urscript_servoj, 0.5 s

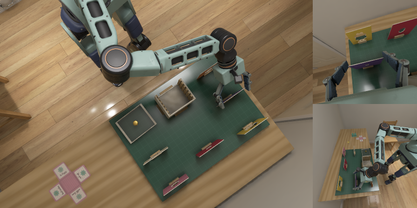R joints 28 84 80 98 54 -75 87, 697 143 121, 64 -11 -76, -16 -99 1, 119. Torso joints 409. Base. Camera 597 -192 1070, -10 9 -99, 69 73 0
servoj([0.4839, 1.4708, 1.4039, 1.7038, 0.9338, -1.3052, 1.5256])
rq_move(35)
set_torso([0.409])
set_base([0.000, 0.000, 0.0000])

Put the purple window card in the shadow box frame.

servoj([0.5341, 1.3754, 1.4915, 1.7481, 1.0461, -1.3506, 1.4743])
rq_move(39)
